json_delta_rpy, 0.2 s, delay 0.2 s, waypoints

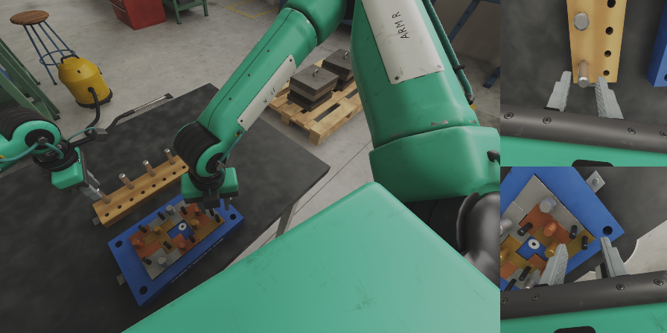R 368 -84 99, 1 2 -100, -34 -94 -2, 45. L 577 169 91, 0 0 -100, -100 0 0, 34. Base. Camera 120 -37 571, 52 -31 -79, -50 -86 0

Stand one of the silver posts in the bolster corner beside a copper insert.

{"right": {"position": {"x": 66.5, "y": -33.8, "z": 42.7}, "rotation": {"roll": -0.6, "pitch": 0.1, "yaw": -0.1}}, "left": {"position": {"x": 0.0, "y": -0.8, "z": -13.2}, "rotation": {"roll": 0.0, "pitch": -0.2, "yaw": -0.2}, "grip": 0.23}, "base": {"forward": -0.3, "left": 0.2, "turn_left": -0.1}}
